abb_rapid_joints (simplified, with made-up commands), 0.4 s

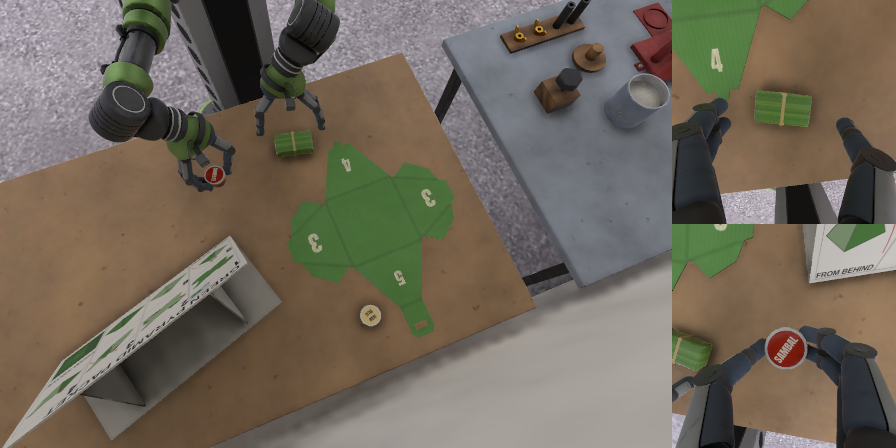R joints 37 -17 122 45 -109 63, 370 -316 863, 33 -2 -95, -6 -100 0, 31, tips 0 -24 145, 12 24 146, -12 25 146. L joints -43 -3 107 36 -79 97, 368 -117 847, 27 -15 -95, -50 -86 0, 120, tips 0 69 146, 12 -68 147, -12 -68 147. Torso joints 653. Base. Camera 789 -361 1655, -21 20 -96, 65 76 2
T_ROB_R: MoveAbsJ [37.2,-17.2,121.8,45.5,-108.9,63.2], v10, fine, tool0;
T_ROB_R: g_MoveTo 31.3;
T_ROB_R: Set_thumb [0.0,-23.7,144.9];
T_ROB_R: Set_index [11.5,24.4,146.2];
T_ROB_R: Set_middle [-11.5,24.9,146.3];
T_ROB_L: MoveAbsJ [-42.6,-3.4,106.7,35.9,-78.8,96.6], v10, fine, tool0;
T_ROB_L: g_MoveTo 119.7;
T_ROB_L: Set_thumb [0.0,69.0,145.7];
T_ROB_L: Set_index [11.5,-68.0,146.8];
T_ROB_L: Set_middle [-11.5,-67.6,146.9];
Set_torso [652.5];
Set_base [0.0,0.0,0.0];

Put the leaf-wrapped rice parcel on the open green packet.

T_ROB_R: g_MoveTo 16.8;
T_ROB_R: Set_thumb [0.0,-17.8,143.9];
T_ROB_R: Set_index [11.5,18.4,144.8];
T_ROB_R: Set_middle [-11.5,16.9,144.3];
T_ROB_L: MoveAbsJ [-42.4,-3.3,104.9,36.4,-78.0,95.1], v20, fine, tool0;
T_ROB_L: g_MoveTo 114.0;
T_ROB_L: Set_thumb [0.0,64.9,145.7];
T_ROB_L: Set_index [11.5,-63.0,146.8];
T_ROB_L: Set_middle [-11.5,-63.6,146.9];
